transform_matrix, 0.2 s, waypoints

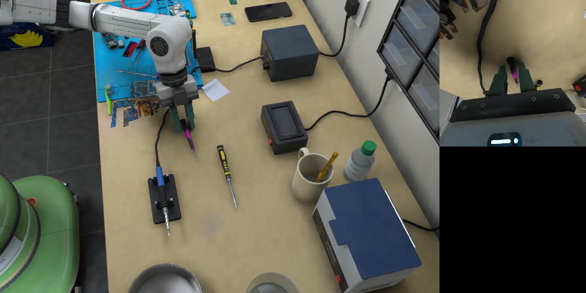R 674 -19 20, 5 -40 -91, 99 11 0, 27. Camera 629 -639 821, 12 55 -83, 98 -22 0
matrix: -0.103 0.993 0.049 0.674 0.908 0.114 -0.403 -0.019 -0.406 0.003 -0.914 0.020; gripper: 0.027

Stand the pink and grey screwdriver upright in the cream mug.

matrix: -0.103 0.993 0.050 0.674 0.908 0.114 -0.402 -0.020 -0.405 0.004 -0.914 0.018
